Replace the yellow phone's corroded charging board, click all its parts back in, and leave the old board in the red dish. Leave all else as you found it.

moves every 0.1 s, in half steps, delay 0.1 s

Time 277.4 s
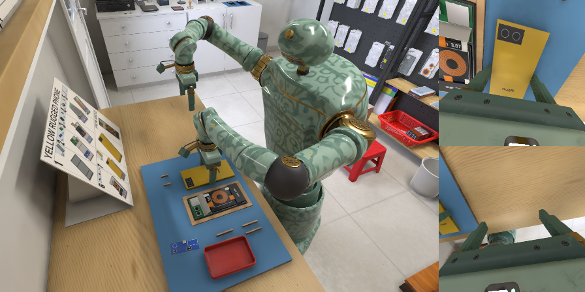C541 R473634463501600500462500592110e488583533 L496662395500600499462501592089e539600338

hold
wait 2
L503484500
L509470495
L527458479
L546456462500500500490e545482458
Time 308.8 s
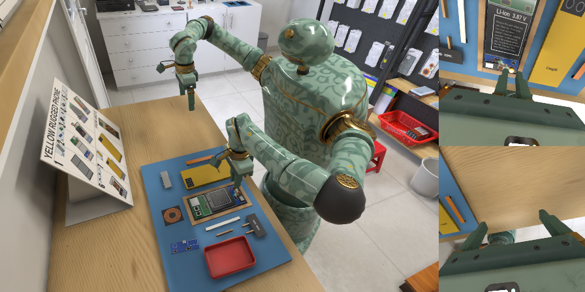C541 R473634463501600500462500592110e488583533 L519656380501600500461501592017e559595322

L501510502
L500520500
L500522500
L500518500
L503512500
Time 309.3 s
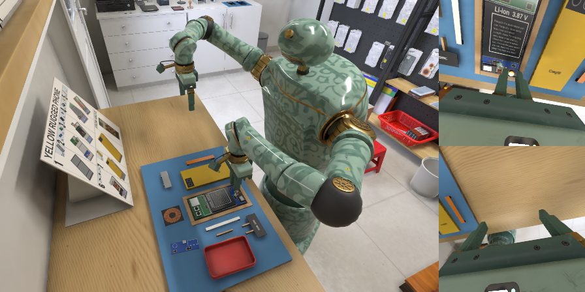C541 R473634463501600500462500592110e488583533 L519660380501600500461501592017e558597322

Le500512497
L500500500
hold
hold
L503500500498500501483
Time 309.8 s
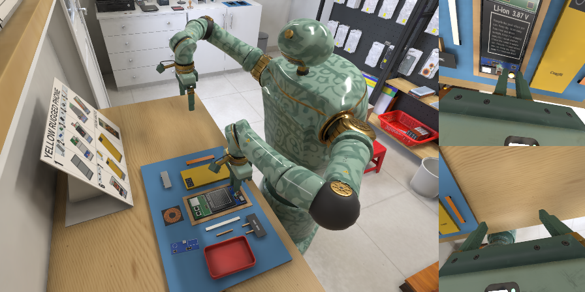C541 R473634463501600500462500592110e488583533 L519662380501600500461500592017e558600321

hold
hold
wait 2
L500498503499500498500
L500498506495500497500
L498496507492500497500
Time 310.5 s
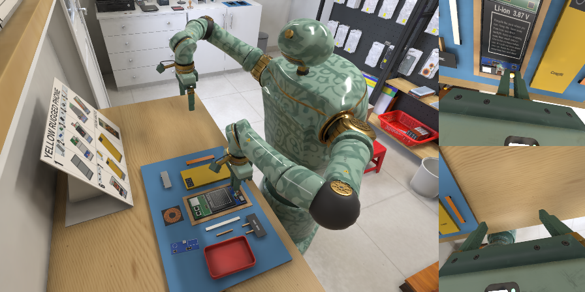C541 R473634463501600500462500592110e488583533 L519662380501600498461502592010e557598322

L498496507493500498500
L498496507
hold
L500496503507500502500
L502496499510500505500
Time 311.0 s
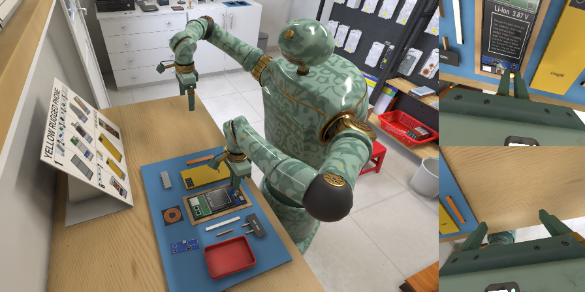C541 R473633462501600501462500592110e488583533 L519661381503600494461507592010e556597323

L502496499508500503500
L500496500504500502500
L500498500
hold
L503496500
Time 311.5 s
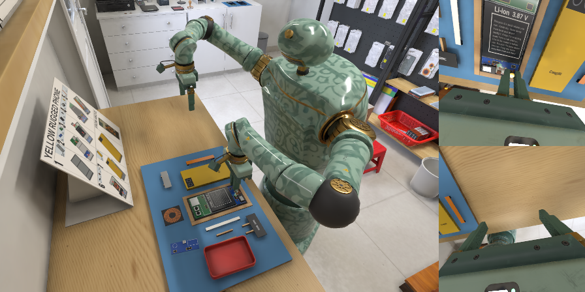C541 R473634463501600500462500592110e488583533 L519661380501600499461501592010e558599322

L504480499
L511466491501500502500
L529464464
L551474434
L563496420502500499500
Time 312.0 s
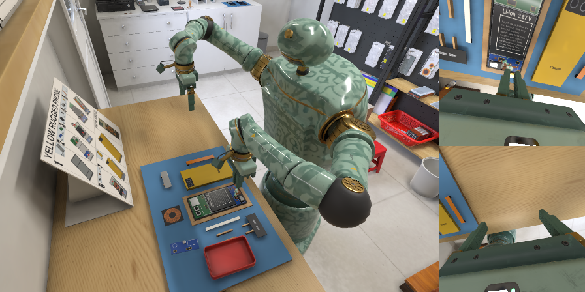C541 R473634463501600500462500592110e488583533 L523654375499600499461500592010e569596316

L562516422
L548532439
L532538461
L515532481
L505522493
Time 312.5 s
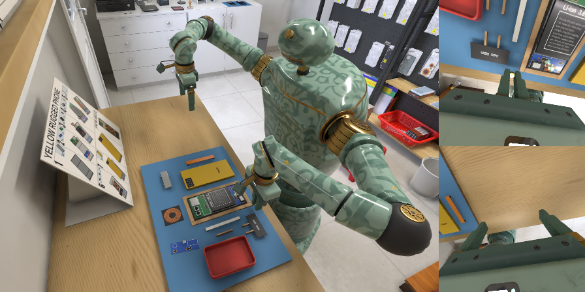C541 R473634463501600500462500592110e488584533 L535661359500600500461500592010e588604310

L502514499
L500508500500502500510
L501502502500502500507
L501500502
hold
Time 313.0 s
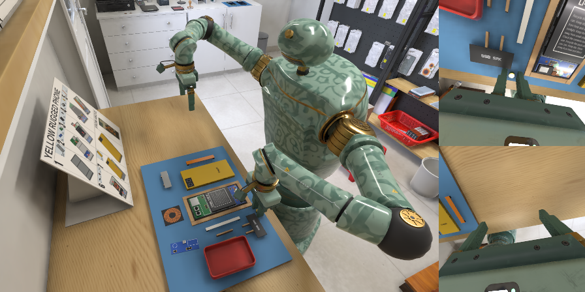C541 R473634463501600500462500592110e488583533 L535663359500600500462500593017e588605310

hold
hold
L497482503
L491464508
L468456528498498501500
L449460548500498500519
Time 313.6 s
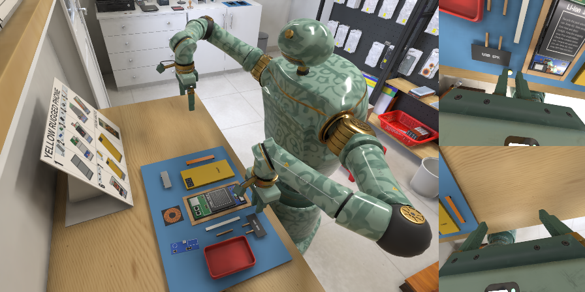C541 R473633463501600501462500592110e488583533 L532658362500600500462500592017e583601311

L446476548
L459494536
L480504520
L495508507
L500506500
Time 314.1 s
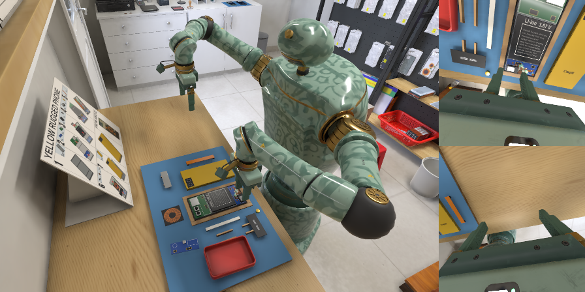C541 R473634463501600500462500592110e488583533 L523656369501600500461500592036e570598316

hold
hold
hold
hold
L501510502498500501500
L500520500
